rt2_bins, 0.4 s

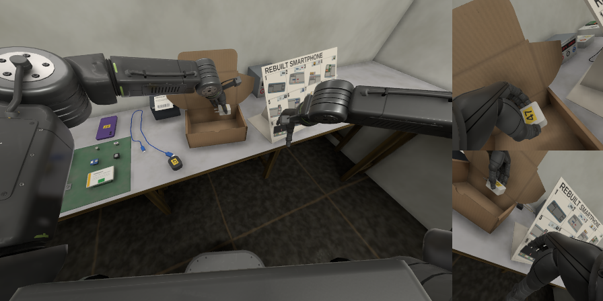R 481 -217 118, 0 0 -100, 100 0 0, 81, tips 13 -10 103, 18 89 104, 3 90 105, -11 90 102, -24 88 86. L 627 -28 123, 4 -30 -95, -99 -12 0, 34, tips 12 -15 104, 17 -61 105, 3 -62 105, -10 -62 102, -23 -57 91. Base. Camera 130 -5 472, 63 -3 -78, -6 -100 0

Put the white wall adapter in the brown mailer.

0 128 128 128 128 128 128 0 128 128 128 128 128 128 128 128 128 128 128 128 128 128 128 128 128 100 128 128 128 193 128 128 128 128 128 128 128 128 128 128 128 128 128 128 128 128 128 128
